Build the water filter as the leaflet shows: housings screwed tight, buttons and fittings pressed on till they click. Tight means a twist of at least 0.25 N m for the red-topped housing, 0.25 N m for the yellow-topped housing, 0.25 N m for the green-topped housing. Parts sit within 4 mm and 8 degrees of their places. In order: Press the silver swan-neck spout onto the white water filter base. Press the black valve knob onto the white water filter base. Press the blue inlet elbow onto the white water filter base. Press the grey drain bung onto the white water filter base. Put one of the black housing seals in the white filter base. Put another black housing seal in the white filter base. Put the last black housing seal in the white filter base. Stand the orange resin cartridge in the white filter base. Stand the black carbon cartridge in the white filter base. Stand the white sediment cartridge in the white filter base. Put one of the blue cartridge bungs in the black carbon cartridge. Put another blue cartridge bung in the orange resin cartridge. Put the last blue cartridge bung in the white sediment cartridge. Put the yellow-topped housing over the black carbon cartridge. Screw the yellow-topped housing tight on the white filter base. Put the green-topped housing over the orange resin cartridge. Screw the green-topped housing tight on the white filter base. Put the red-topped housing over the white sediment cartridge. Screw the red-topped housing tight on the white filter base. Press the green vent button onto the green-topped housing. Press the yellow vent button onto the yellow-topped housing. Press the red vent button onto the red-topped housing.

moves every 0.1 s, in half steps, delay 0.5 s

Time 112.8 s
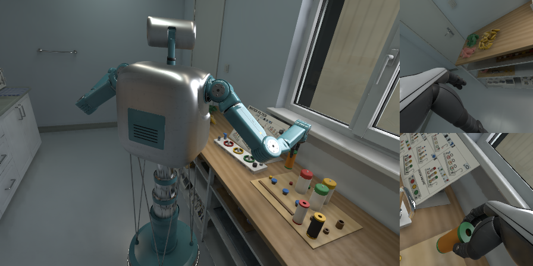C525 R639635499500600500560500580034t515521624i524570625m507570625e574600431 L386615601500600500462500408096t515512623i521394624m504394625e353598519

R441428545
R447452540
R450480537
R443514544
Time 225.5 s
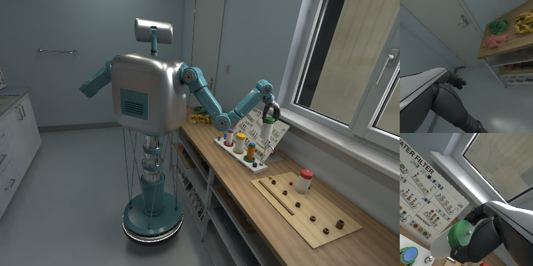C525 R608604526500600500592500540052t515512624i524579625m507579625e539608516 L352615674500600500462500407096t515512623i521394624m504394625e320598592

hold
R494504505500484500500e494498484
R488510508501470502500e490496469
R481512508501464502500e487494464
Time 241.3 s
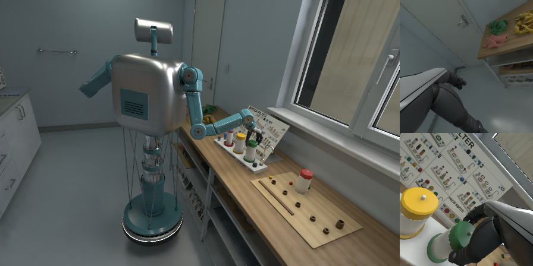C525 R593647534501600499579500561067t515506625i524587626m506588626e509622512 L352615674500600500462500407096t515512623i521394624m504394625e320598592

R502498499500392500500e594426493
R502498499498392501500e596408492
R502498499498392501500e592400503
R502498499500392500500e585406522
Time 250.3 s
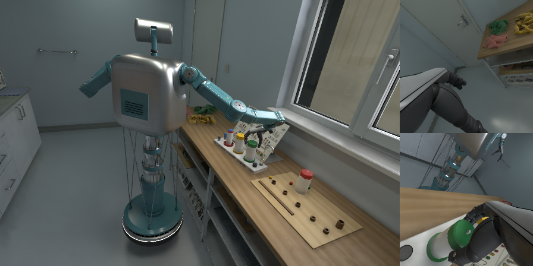C525 R593648535500600500407500538067t516506625i524588625m507588625e554583507 L352615674500600500462500407096t515512623i521394624m504394625e320598592

R498502501500502500500t499501500i500497500m500497500
R498502501500504500500t499503500i500495500m500495500
R500500500500506500500
R500500500500506500500t500503500i500495500m500495500
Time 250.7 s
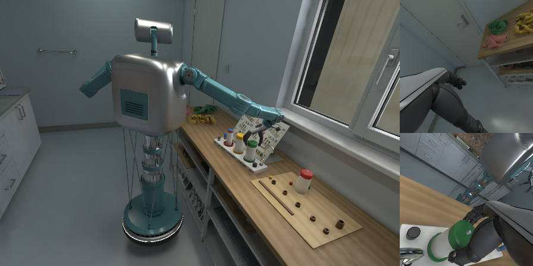C525 R593647534500600500400500509067t516506625i524588625m507588625e557579510 L352615674500600500462500407096t515512623i521394624m504394625e320598592

R500500500500504500500t500503500i500495500m500495500
R501500502500512500500i499500500m499500500
R501500502500546500500t500503500
R500502500502584499500t500503500
R499502498500602500500t500503500
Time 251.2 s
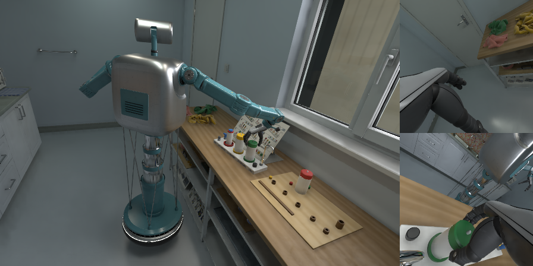C525 R593648534500600500401500513060t515508625i524584625m507584625e557580510 L352615674500600500462500407096t515512623i521394624m504394625e320598592

R497500497500606500500t501509499i500495500m500495499
R499500498500608500500t502520497i500489499m500489498e425534428
R499500498500608500500t503529494i499485498m500486497
R497500500502606499500
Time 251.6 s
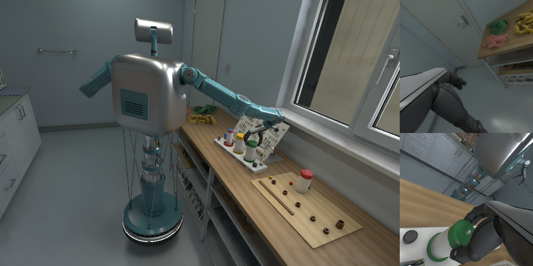C525 R593648535500600500407500536057t515511625i524583625m506583625e554581504 L352615674500600500462500407096t515512623i521394624m504394625e320598592

R497500500502606499500t503529494i498483498m500484497
R497500500500606500500
R497500503500606500500t504529494
R497500503502606499500e423542493
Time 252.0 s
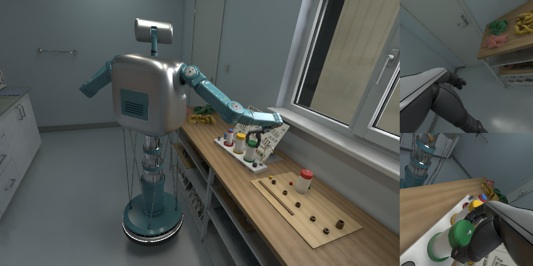C525 R593648534500600500459500591053t514513624i524582625m506581625e539588490 L353615674500600500462500407096t515512623i521394624m504394625e320598592

R497500503502606499500e428566520
R498500504500606500500
R498500504499606498500e458580565
R498500504499608498500
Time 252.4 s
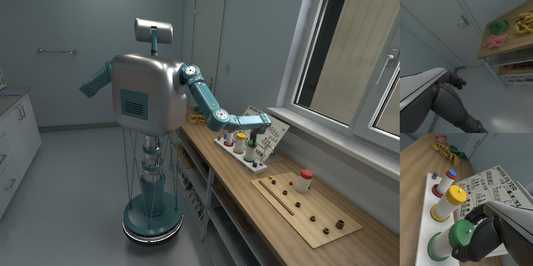C525 R593648534500600499536501593052t514514624i524581625m506581625e521594481 L352615674500600500462500407096t515512623i521394624m504394625e320598592

R500500506500608500500
R500500506500606500500
R500500506499606498500
R501500507497608500500
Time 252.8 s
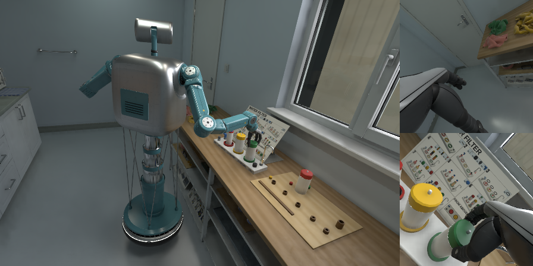C525 R593648534500600500591500541052t514514625i524581626m506580625e509609489 L352615674500600500462500407096t515512623i521394624m504394625e320598592

R501498507498600501500e547516604
R501498507498562501500
R502498506498522501500
R501498504
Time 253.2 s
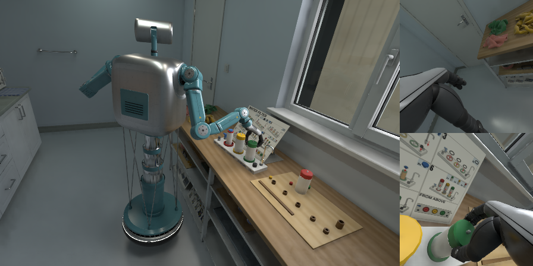C525 R593648534500600501593500464052t514514625i524581626m506580625e509622510 L352615674500600500462500407096t515512623i521394624m504394625e320598592

hold
R501498504500502500500
R501498504500518500500
R501498504499532498500
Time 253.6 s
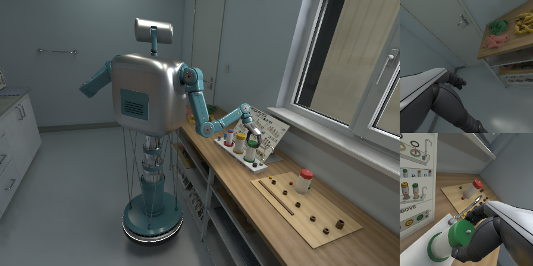C525 R593648534500600500558500419052t514514625i524581626m506580625e516624524 L353615674500600500462500407096t515512623i521394624m504394625e320598592

R501498504499540498500e517500557
R501496504500542500500e514500575
R501496504500542500500e513498583
R501498504500542500500e515492585
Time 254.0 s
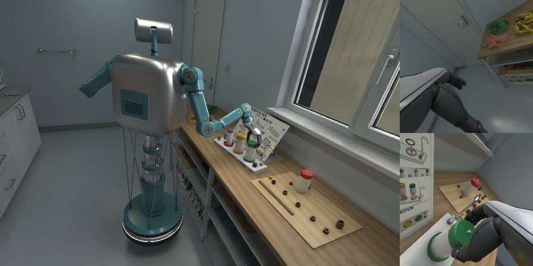C525 R593648534500600500556500417052t514514625i524581626m506580625e517624526 L352615673500600500462500407096t515512623i521394624m504394625e320598592

R501496504500542500500t505530493e516484581
R502496506500540500500e521478577
R502496506499540498500e523474573
R501496504499542498500e526468570
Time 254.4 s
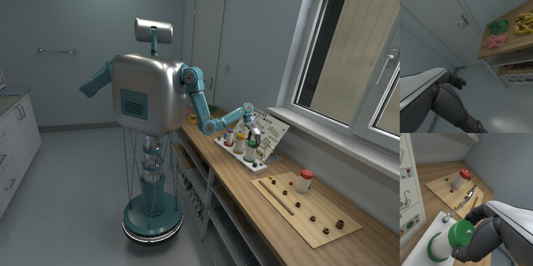C525 R593648534500600500529500404052t514514625i524581626m506580625e519624539 L352615674500600500462500407096t515512623i521394624m504394625e320598592

R501496504500542500500e529462565
R502496506500542500500e534460558
R502496506500542500500e534456552
R501496504500542500500e536452545
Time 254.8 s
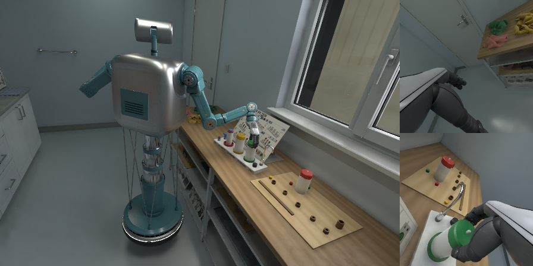C525 R593648534500600500499500400052t514514625i524581626m506580625e523620555 L352615674500600500462500407096t515512623i521394624m504394625e320598592

R501496504500542500500e538448538
R501496504500540500500e537452531
R500496506500526500500t508529494
hold
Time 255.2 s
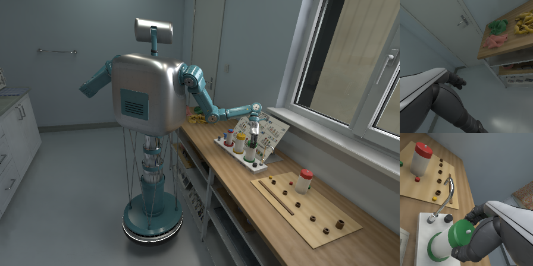C525 R593648534500600500469500405052t514514624i525581626m506580626e530612567 L352615673500600500462500407096t515512623i521394624m504394625e320598592

Rt512529494i496483497m499483496
hold
R500500500500500500500
hold
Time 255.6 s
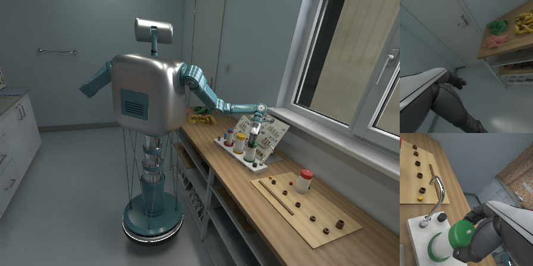C525 R593648534500600500444500417051t510514624i525581626m507581626e536604573 L353615673500600500462500407096t515512623i521394624m504394625e320599592

Rt513530493
hold
Rt511526495i497486498m499486496
R500498503t505511499i499494499m499494499
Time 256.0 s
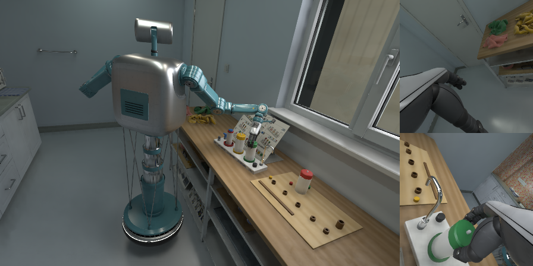C525 R593648534500600499443500418052t511514624i525581626m507581626e536604573 L352615673500600500462500407096t515512623i521394624m504394625e320598592

R500496506t499500500i500501500m500501500e503490510
R500496506500500500500t500499500i500501500m500501500e502490511
R501496504500496500500t500498500i500501500m500501500
R500496503500470500500t500497500i500501500m500501500
R501498502501436502500t500495500i499503500m500503500
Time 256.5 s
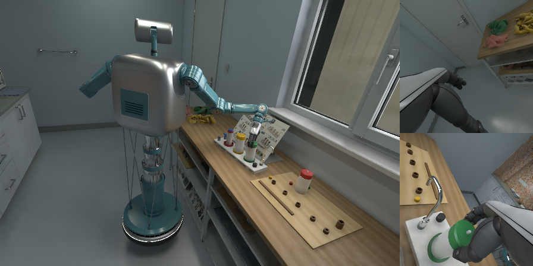C525 R593648534500600499444500417052t511514624i524581625m507581625e536604573 L352615674500600500462500407096t515512623i521394624m504394625e320598592

R501500502500418500500t502493500i499506500m500507500
R500500500500414500500t503495500i499506500m500506499
R500500500500412500500t503497500i500502500m499503499
R500500500500412500500t502500500i500498500m499498500
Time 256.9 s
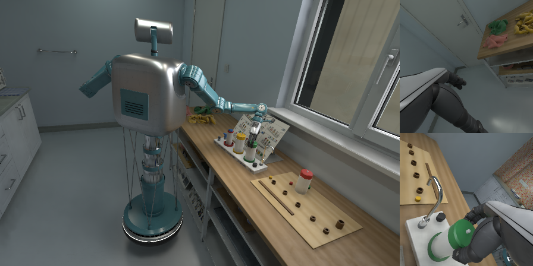C525 R593648535501600500452500413058t511512624i525585625m507584626e534604575 L352615674500600500462500407096t515512623i521394624m504394625e320598592

R499500498500414500500t502500500
R499500498500416500500e449542449
R500500500500442500500
R500500500500476500500
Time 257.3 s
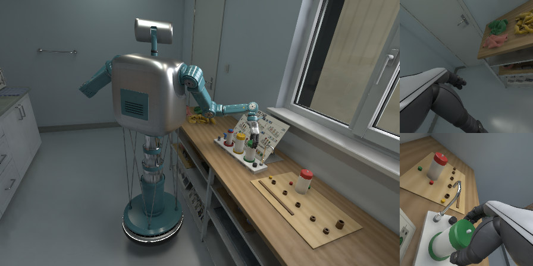C525 R593648535500600500512500401070t513506624i524590626m507591625e519614574 L352615674500600500462500407096t515512623i521394624m504394625e320598592

Re497504490
hold
hold
R500500500500502500500t500502500i500499500m500498500
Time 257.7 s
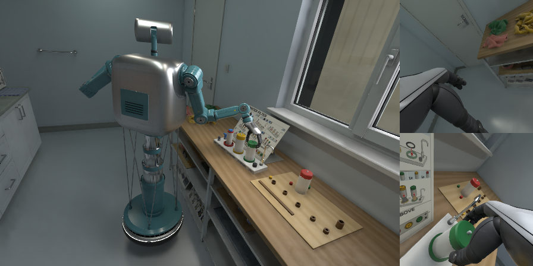C525 R593648535500600500563500423067t515506624i524588626m506588626e509622566 L352615673500600500462500407096t515512623i521394624m504394625e320598592

R500500500500504500500t500505500i500496500m500495500
R500500500500506500500t500505500i500496500
R500500500500506500500t500505500i500496500m500495500
R498500501500504500500t500505500i500495500m500500499
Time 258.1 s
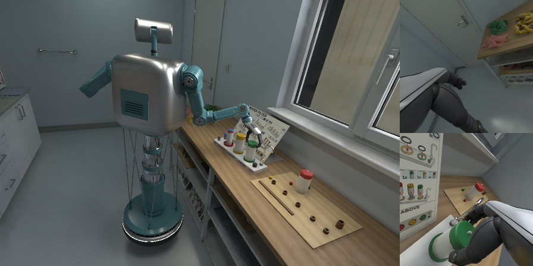C525 R593648535500600500565500424067t515506624i524588626m506588626e508622565 L352615674500600500462500407096t515512623i521394624m504394625e320598592

R498500501500506500500i500495500m500501500
R498500501501520502500t500504500i499500500
R500500500500536500500i499498500m500497500
R502500499498542501500t501514498i499492499m500491498
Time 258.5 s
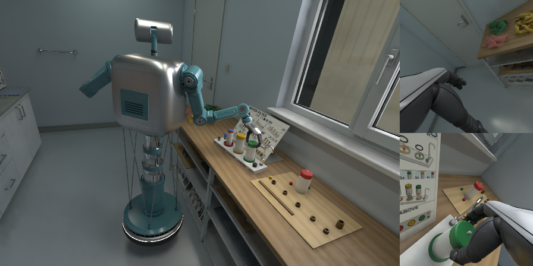C525 R593648535500600500562500422059t515510624i524584626m506584626e509622566 L352615674500600500462500407096t515512623i521394624m504394625e320598592

R499500498498542501500t502524495i499485498m500485497
R500500500500542500500t503527494i498484498m500485497
R499500498500544500500t505528494i497483498m499483497
R497500497500546500500t509528494i497484498
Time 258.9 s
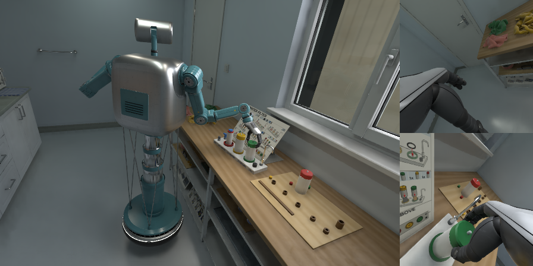C525 R593648535500600501551500414056t515514624i524584626m506586626e511620568 L352615674500600500462500407096t515512623i521394624m504394625e320598592

R496500498498544501500t512528494
R497500500500490500500t515529494
hold
Rt516529493
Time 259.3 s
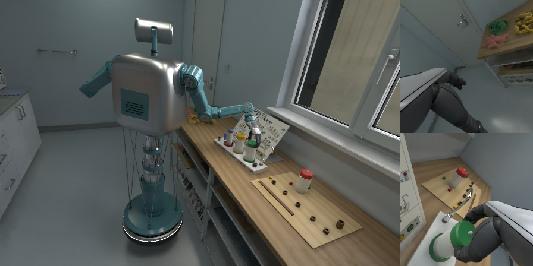C525 R594648535501600500523500403051t508516624i525580625m508584625e517616573 L353615674500600500462500407096t515512623i521394624m504394625e320598592

hold
hold
R500500500500502500500t508520497i497490499m498489498
Rt502504500i499498500m500497500
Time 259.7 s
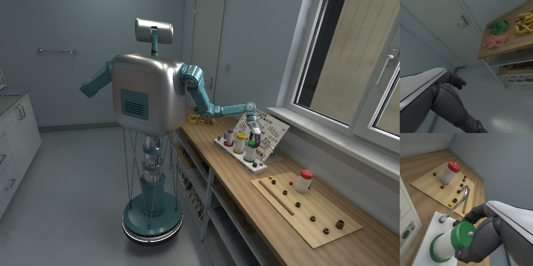C525 R594648535501600500520500402051t511515624i526580626m507583625e518615573 L352615674500600500462500407096t515512623i521394624m504394625e320598592

R501500502500502500500t500499500i500501500m500501500
Rt500499500i500501500m500501500
R498500501t501499500i500502500m500502500
Rt501498500i500502500m500502500
Rt502491500i500506500m500506500
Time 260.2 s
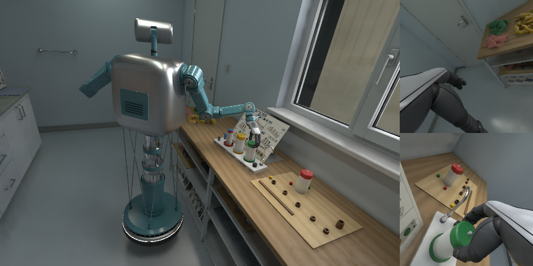C525 R594648535501600500521500402052t511515624i525580626m507584625e518615573 L352615674500600500462500407096t515512623i521394624m504394625e320598592

Rt502491500i499508500m500508500
Rt503493500i499505500m499505500
R502496499
R503478500500498500500i499500500m499498500
R506458500500494500500m500497500
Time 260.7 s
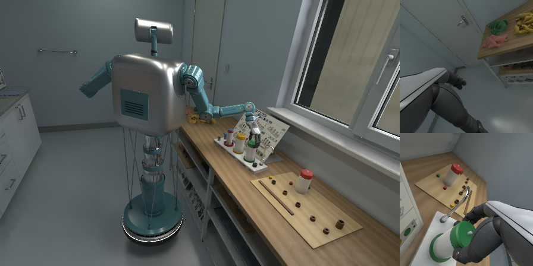C525 R594648535501600500520500402058t512512624i525583626m507587626e518615573 L352615674500600500462500407096t515512623i521394624m504394625e320598592

R514452498500482500500
R523456499500470500500
R526466499500466500500
R523474499500464500500
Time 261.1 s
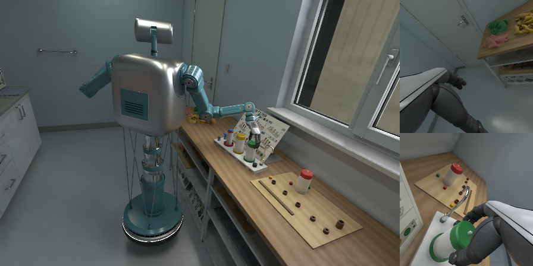C525 R594647535501600500520500402072t514504624i525589626m507593626e518615573 L352615674500600500462500407096t515512623i521394624m504394625e320598592

R520478499500464500500
R523476499500464500500
R526472499500466500500
R526470499500468500500
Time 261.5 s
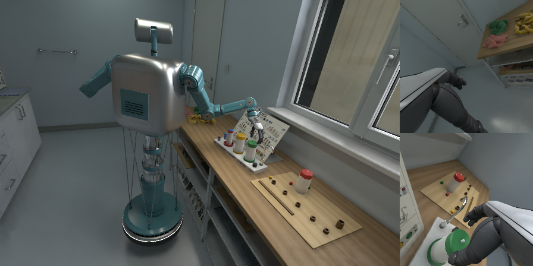C525 R597637535501600500535500406071t515504624i524590626m507590626e521614573 L352615674500600500462500407096t515512623i521394624m504394625e320598592

R517480498500480500500
hold
hold
hold
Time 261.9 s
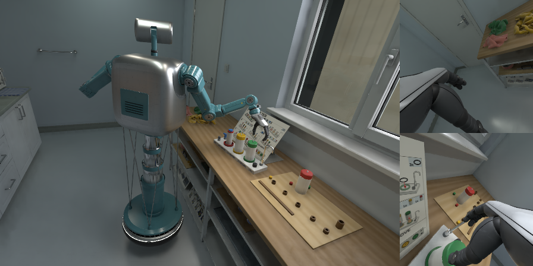C525 R602632535500600500559500419071t515504624i524590626m507590626e524614569 L352615674500600500462500407096t515512623i521394624m504394625e320598592

B498498500
B493491500
B486481500
B478472499
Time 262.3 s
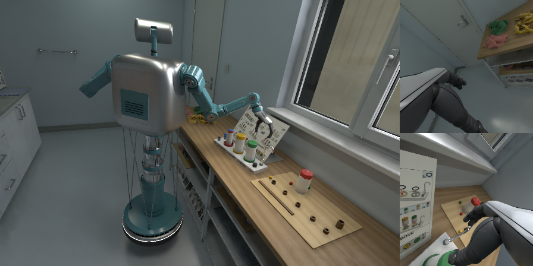C525 R605629534500600500568500427071t515504624i524590626m507590626e526614568 L352615674500600500462500407096t515512623i521394624m504394625e320598592

B472464499
B467458499
B464454499
B462451499
B461451499
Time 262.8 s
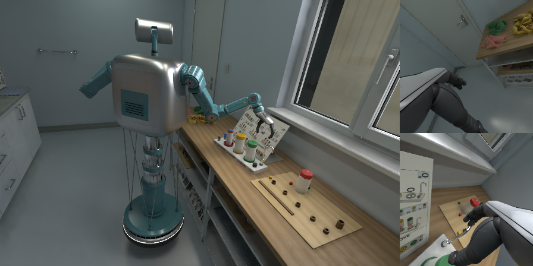C525 R608629529500600500568500427071t515504624i524590626m507590626e530614560 L356615668500600500462500407096t515512623i521394624m504394625e325598584

B462452499
B465456499
B469461499
B475468499
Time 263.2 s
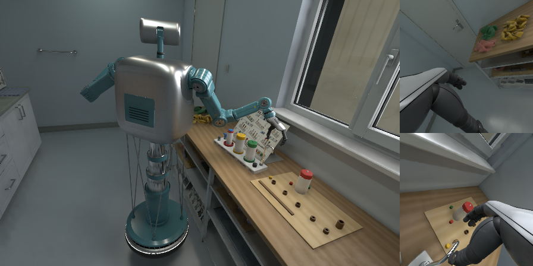C525 R620629507500600500568500426071t515504624i524590626m507590626e543614537 L368615647500600500462500408096t515512623i521394624m504394625e338598562

B481476499
B488485500
hold
hold
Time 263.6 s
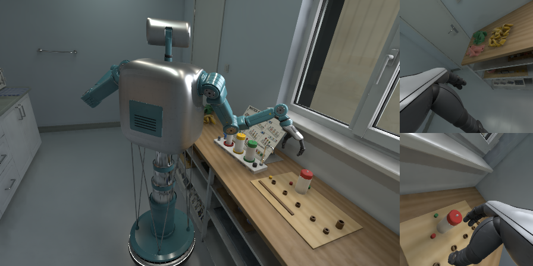C525 R633629482500600500567500426071t515504624i524590626m507590626e555614515 L382615623500600500461500408096t515512623i521394624m504394625e350598540

hold
hold
hold
hold
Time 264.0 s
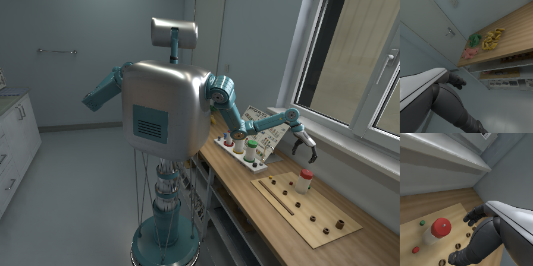C525 R639629472500600501567500426071t515504624i524590626m507590626e560614507 L388615613500600500461500408096t515512623i521394624m504394625e355598532

hold
hold
hold
R520510496500486500500
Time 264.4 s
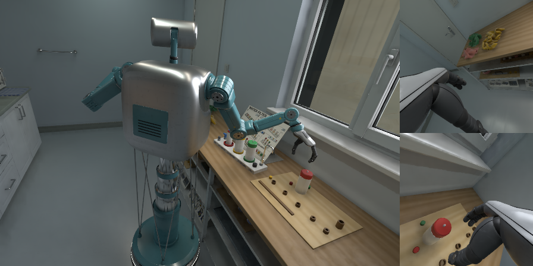C525 R639629473500600500567500426071t515504624i524590626m507590626e560614507 L387615614500600500461500408096t515512623i521394624m504394625e355598532

R538518492500472500500
R536520493500466500500
R529518497500466500500
R521514500500466500500
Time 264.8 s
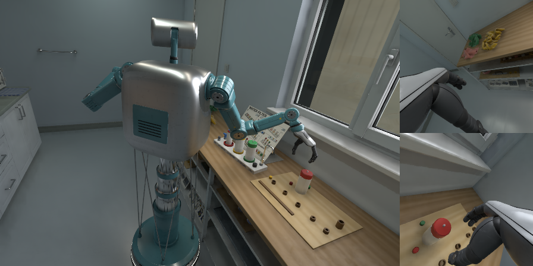C525 R639629472500600500567500426071t515504624i524590626m507590626e560614507 L387615614500600500461500408096t515512623i521394624m504394625e355598532

R517512498500466500500
R521518497502466499500
R524526498502468499500
R520536499500476500500
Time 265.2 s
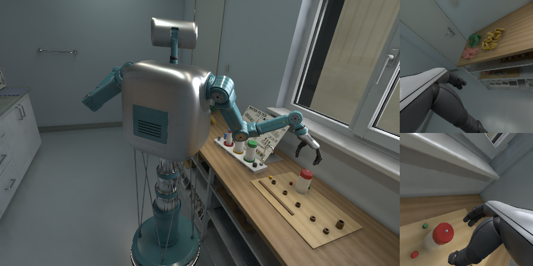C525 R645632471500600500580500441071t515504624i524590626m507590626e562615501 L387615614500600500461500408096t515512623i521394624m504394625e355598532

R511540501499486498500
R506526500
R500510500
hold
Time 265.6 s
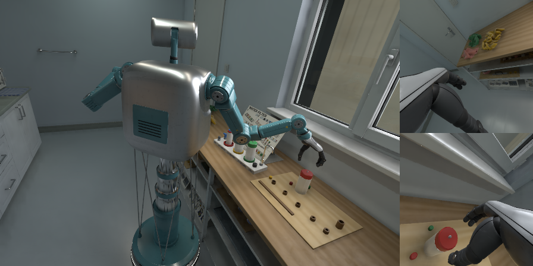C525 R650636471500600500593500463071t515504624i524590626m507590626e564616495 L387615614500600500461500408096t515512623i521394624m504394625e355598532

hold
R497522500
R496544501
R496550501501498502500
